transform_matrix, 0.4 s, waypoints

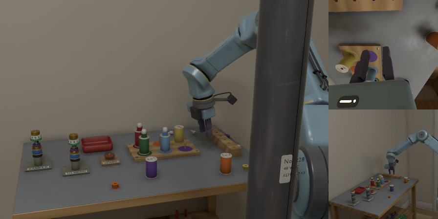R 667 -43 883, 5 -20 -98, -98 -19 -1, 29. Base. Camera -416 413 1297, 92 -27 -28, -28 -96 0
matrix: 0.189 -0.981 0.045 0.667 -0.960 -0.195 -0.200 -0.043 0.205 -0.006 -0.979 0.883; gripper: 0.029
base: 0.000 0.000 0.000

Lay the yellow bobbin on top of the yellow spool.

matrix: -0.147 -0.989 0.027 0.565 -0.979 0.149 0.140 -0.093 -0.143 -0.006 -0.990 0.855; gripper: 0.026
